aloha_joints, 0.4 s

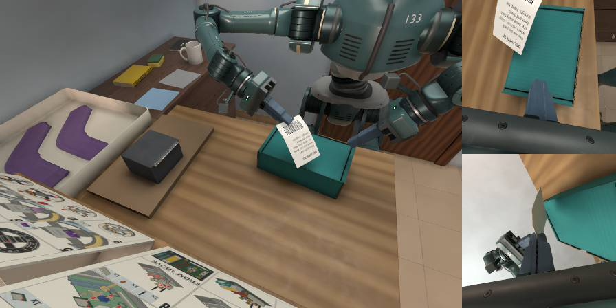R joints 101 73 -103 110 -34 45 -145, 453 -177 175, 21 87 -45, -27 -39 -88, 0. L joints 94 36 -89 110 -79 55 149, 433 -13 134, 9 -61 -79, -97 14 -22, 0. Torso joints 361. Base. Camera 903 -121 526, -62 -29 -73, -37 93 -5
[1.640, 0.630, -1.548, 1.911, -1.387, 0.960, 2.603, 0.00, 1.766, 1.280, -1.793, 1.928, -0.586, 0.778, -2.532, 0.00, 0.361, 0.000, 0.000, 0.000]

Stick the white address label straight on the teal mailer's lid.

[1.640, 0.629, -1.547, 1.911, -1.386, 0.960, 2.603, 0.00, 1.702, 1.087, -1.755, 1.765, -0.430, 1.086, -2.807, 0.00, 0.361, 0.000, 0.000, 0.000]
